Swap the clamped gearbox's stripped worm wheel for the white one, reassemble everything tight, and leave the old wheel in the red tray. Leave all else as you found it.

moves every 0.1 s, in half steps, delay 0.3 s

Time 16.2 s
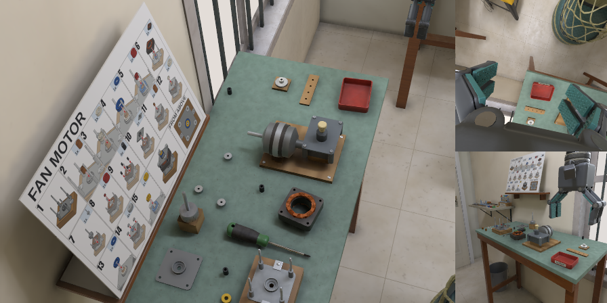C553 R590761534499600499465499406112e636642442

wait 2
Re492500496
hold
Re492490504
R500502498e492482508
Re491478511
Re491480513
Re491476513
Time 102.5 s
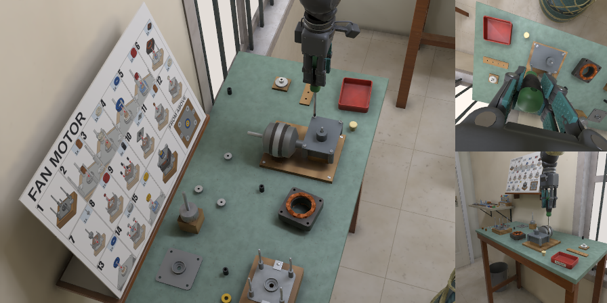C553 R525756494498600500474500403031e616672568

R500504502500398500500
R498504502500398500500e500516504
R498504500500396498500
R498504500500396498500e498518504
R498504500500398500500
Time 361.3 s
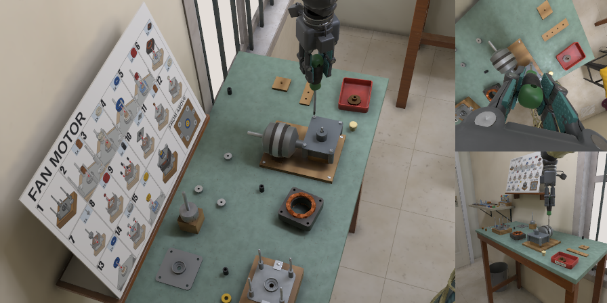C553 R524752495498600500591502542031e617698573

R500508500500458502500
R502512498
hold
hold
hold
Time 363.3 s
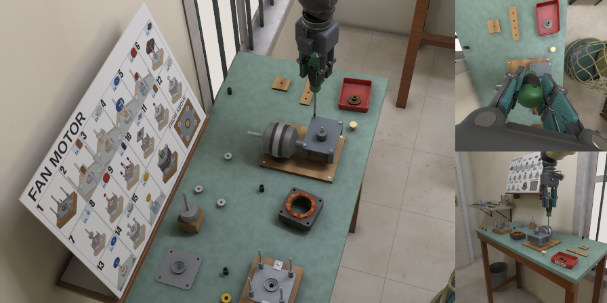C553 R524755495500600501568501427031e616698572

R500504498502602500500e500498500
R500504500502602500500
R500504500502602500500e500498500
R500504500502602500500
R500504500502602500500e498498498
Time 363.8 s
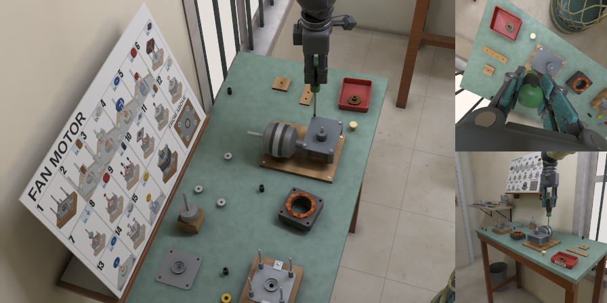C553 R524755495501600500479500402031e615697572

R500504500502602500500
R500504500502600500500e502496500
R498504500502602498500e500500500
R498504500502602498500
R500504500502602500500e504494502
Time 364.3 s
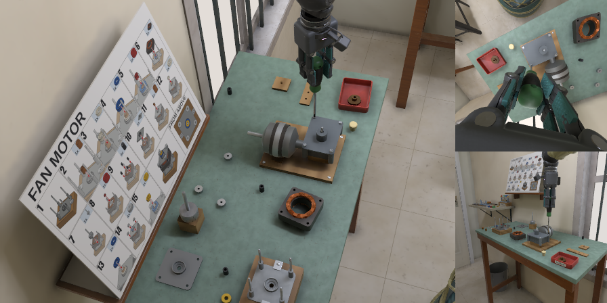C553 R524755495501600498408500460031e616695572

R502498500502572500500
R500490500
R500488500500476500500e498498498
R500492498500430500500e496504498
R502496498500406500500e498506500
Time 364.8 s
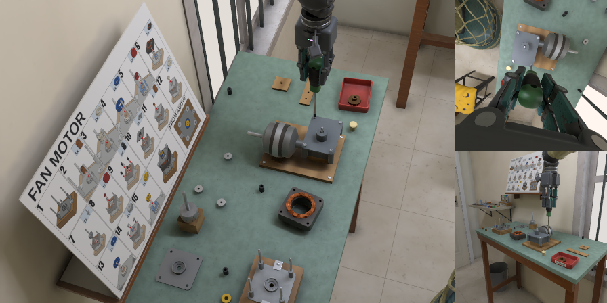C553 R524755495500600497410501544031e617694573

R502496498500400500500e498506500
R500498498500400500500
R500500498500398500500e496502498
R500500498500400500500e498508500
R502500500500400500500e498510500
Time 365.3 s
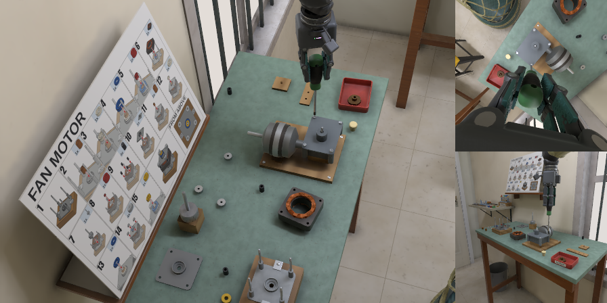C553 R524753495501600498401501485031e616695572

R502498500500400500500
R500498500500400500500e496504498
R500500498500400500500
R500500498500398500500e498510500
R500498500500398500500
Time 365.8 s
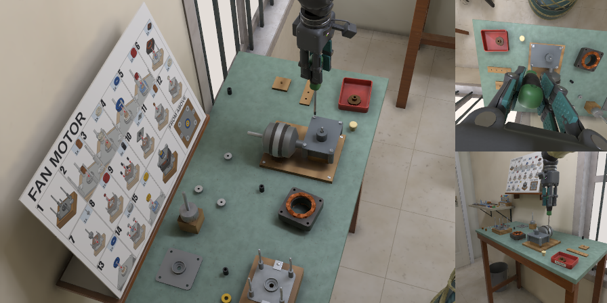C553 R524753495501600500455501411031e616695572

R500500500500400500500e502508502
R500498500500400500500
R500498500500400500500e506506504
R500498500498400500500
R500500500498398500500e506506504
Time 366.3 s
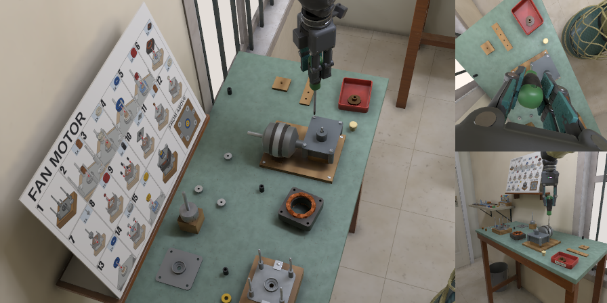C553 R524753495500600502546502411031e615697572

R500498500500400500500e504508504
R500500498500400500500
R500500498500398500500e502508502
R500498500500398500500
R500500500500400500500e502508502
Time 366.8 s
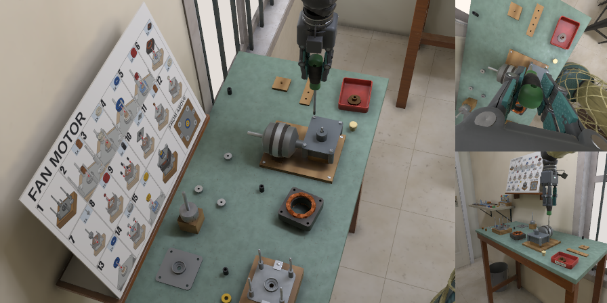C553 R524753495498600501599502486031e616699573

R498500498498400502500
R498502498498398500500e500508500
R500504498500418500500
R500510498500458500500
R500512500
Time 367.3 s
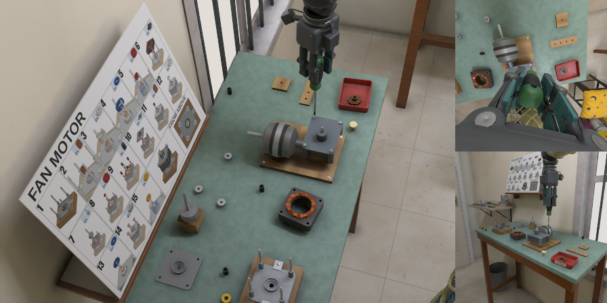C553 R524753495497600499569502573031e617700573

hold
hold
R500504498502542500500e500502500
R500504500502586500500e500500500
R502504500502602500500e502502502
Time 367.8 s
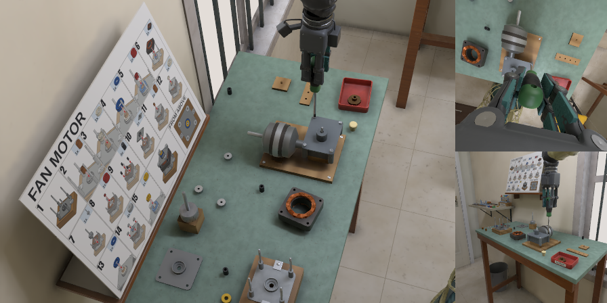C553 R524755495498600498537503593031e617701573

R500504500502604500500
R500504500502602500500e496498498
R500504500502602500500
R500504500502602500500e496500498
R500504500502602500500
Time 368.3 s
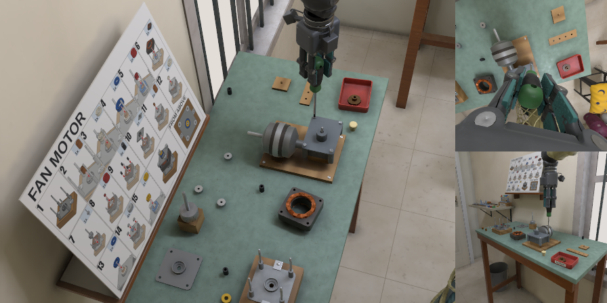C553 R524755495497600500588503548031e617700573

R500504500502602500500e496500498
R500504500502602500500
R500504500502602500500e498494498
R500504500502602500500e500498500
R500504498502602500500e496500498
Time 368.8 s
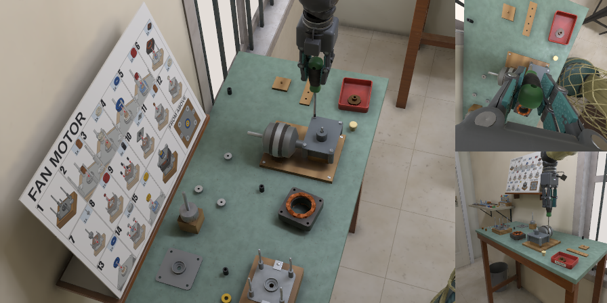C553 R524755495499600501590501457031e616700573

R500504498502602500500
R500504498502602500500e500496500
R500504500502602500500e500500500
R500504500502602500500e500498500
R498504500502602500500e500496500
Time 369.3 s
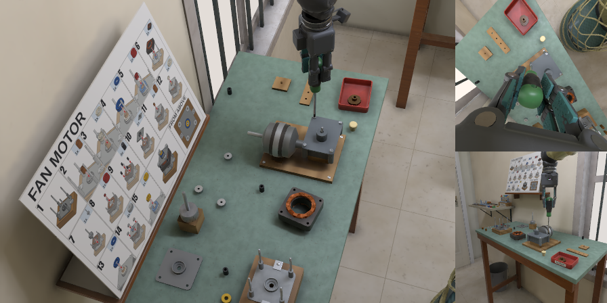C553 R524755495501600501517501402031e616698572

R500504500502602500500e498498498
R500504500502602500500e498498498
R500504500502602500500
R500504500502602500500e502494500
R500504500502602500500e498500498
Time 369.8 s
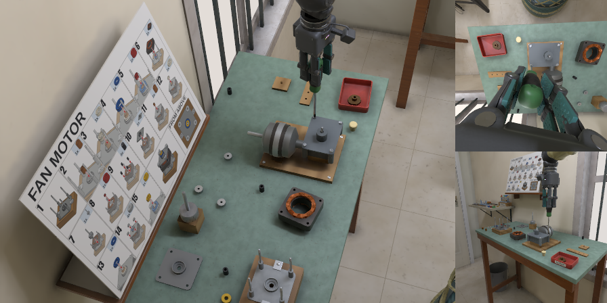C553 R524755495501600499430500429031e616698572

R498504500502602498500
R498504500502600500500e500498500
R500498500502572500500
R502490500
R502488500500476500500
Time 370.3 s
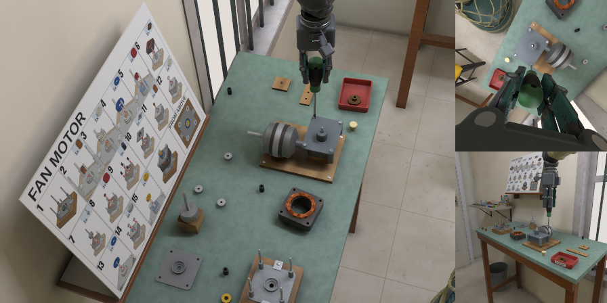C553 R524755495501600497401501516031e616696572

R502492498500430500500e498498498
R500496498500404500500e498508500
R500498498500398500500
R500498500500398500500e498504500
R502498498500398500500e498510500
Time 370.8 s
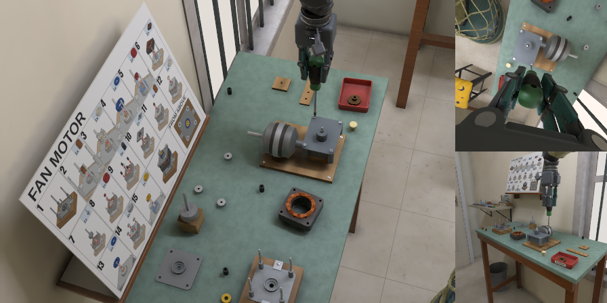C553 R524753495501600498402501522031e616695572

R502498498500398500500
R500500498500398500500e498504500
R500500498500398500500e500508502
R500500500500398500500e496508498
R500498500500398500500
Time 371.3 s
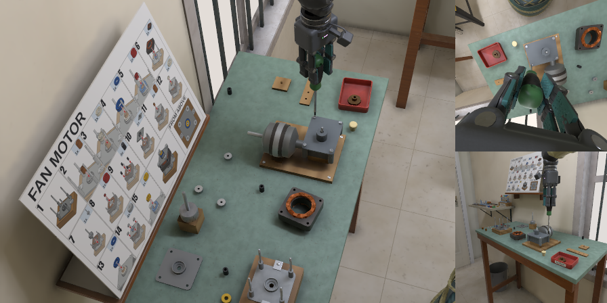C553 R524753495501600500426501432031e616696572

R500498500500398500500e502504502
R502498498500396500500
R502500500500398500500e500508500
R500500500500398500500
R500502500498398500500e506508504
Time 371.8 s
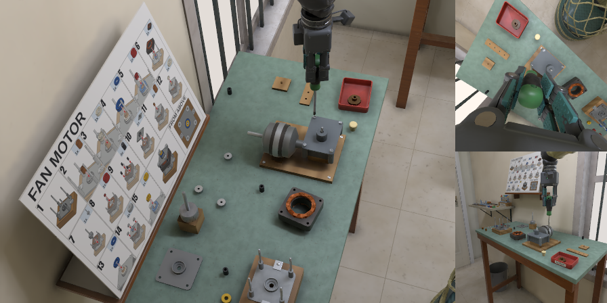C553 R524753495500600501513501401031e615698572

R500502500500402500500
R500508500500436500500e502512502
R498510500e502508502
R500510500e500506500
hold
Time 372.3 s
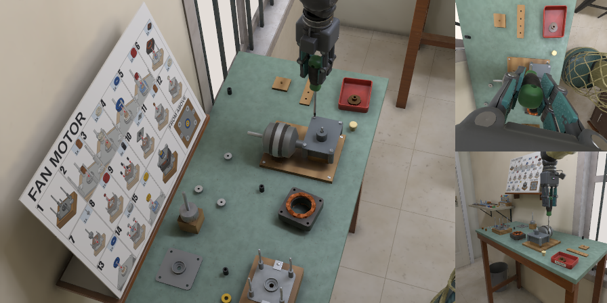C553 R524754495499600502589502453031e616699573

hold
hold
R500504500502542500500
R500506498502584500500e496498498
R500506498502602500500
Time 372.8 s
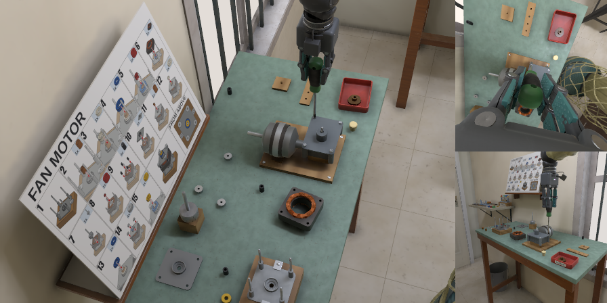C553 R524755495498600501593502463031e616700573

R500506500502606500500e496502498
R500506500500606500500
R500506500500608500500e500500500
R498506500502608500500e496502498
R498506498502606500500
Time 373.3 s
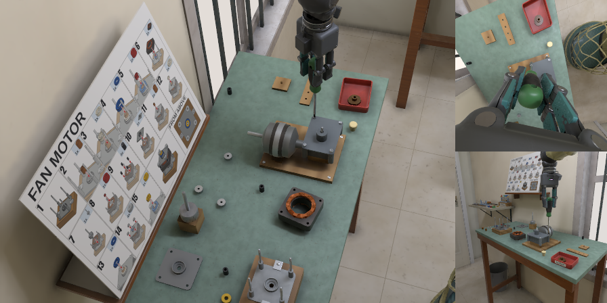C553 R524755495500600501549501413031e616699572

R498506500502606500500e498496498
R500506500502604500500
R500506500502568500500e500502500
R500506500502528500500
hold
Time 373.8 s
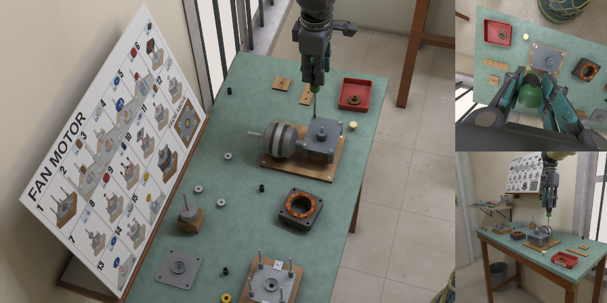C553 R524755495501600500454500411031e615698572

hold
R500506500502534500500
R498506500502564500500e500498500
R498506500502574500500
R500506500502570500500e498500498
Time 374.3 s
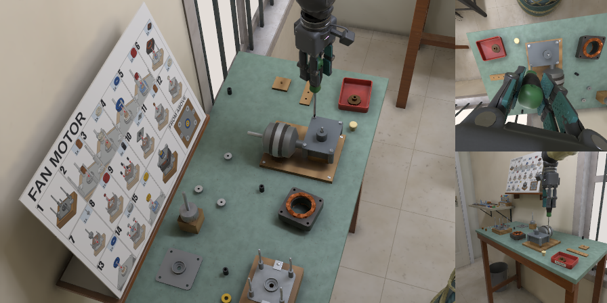C553 R524755495501600499431500428031e616699572

R500506500502546500500
hold
R500506500500508500500
hold
R500504500
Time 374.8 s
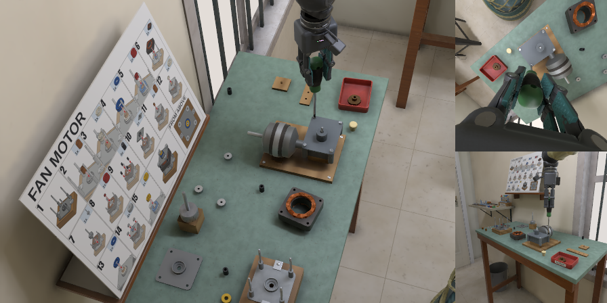C553 R524755495501600499404501472031e616698572

R500492498502498500500
R502480498502484500500
R502478496502448500500e496496498
R500486494500414500500e498504500
R497496490500398500500e492506496
R495498488500396500500e490502495
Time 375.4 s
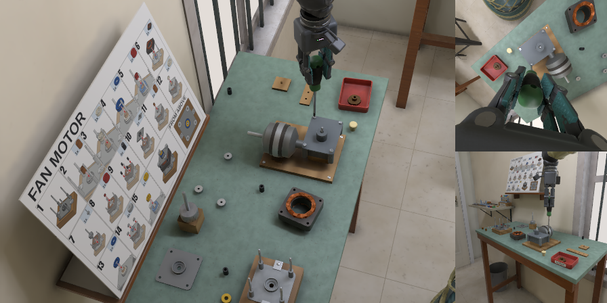C553 R524753495501600499405501468031e616696572

R495498486500396500500e490500495
R497500482500396500500e488508495
R495498480500396500500e486504493
R493500478500396500500e483502491
R491502476500394500500e483504491
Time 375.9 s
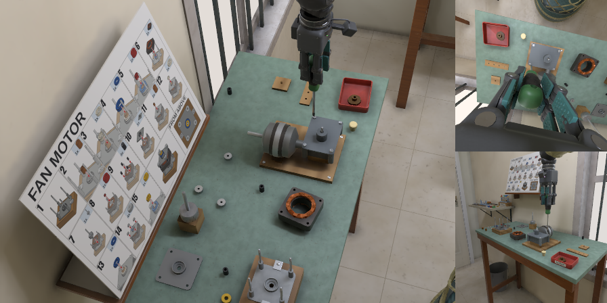C553 R523752493501600501467501406031e613697571

R491498476500394500500e483502491
R491498476498396500500e483508491
R491498474498394500500e483506491
R491500474500396500500e481502489
R491500474500396500500e481504489
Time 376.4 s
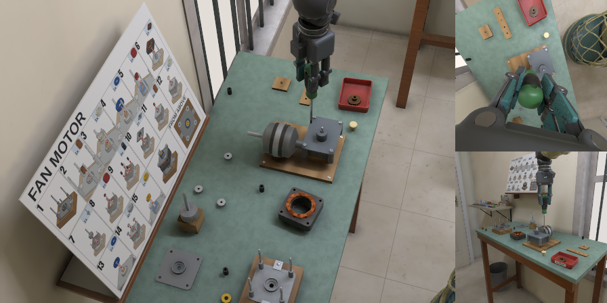C553 R521752487499600502560502420031e609698569

R493500474500396500500e483508491
R493500476500394502500e485504491
R491500476500394502500e483506489
R491498478500396500500e483506489
R493498480498396500500e485504489
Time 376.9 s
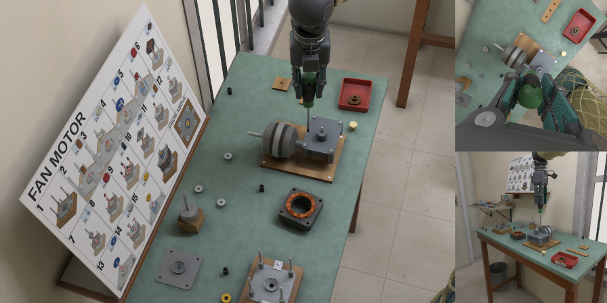C553 R519751480498600500600502507031e604700566

R495500484498394500500e490504493
R495498486500396500500e488510493
R495498490500398500500e490504493
R498502492500400500500e496506498
R500502496500400500500e498508498
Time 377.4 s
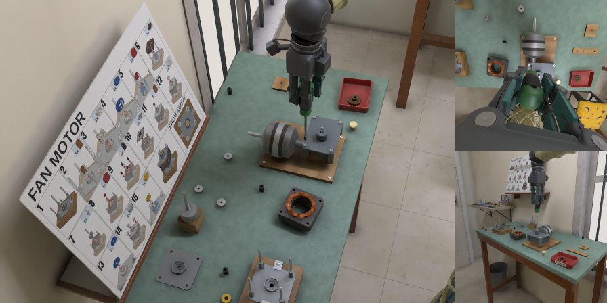C553 R517752475498600498549502587031e600701563

R500504498500400500500e498508500
R502514498500428500500
R500510498500468500500
R502514498500492500500
hold
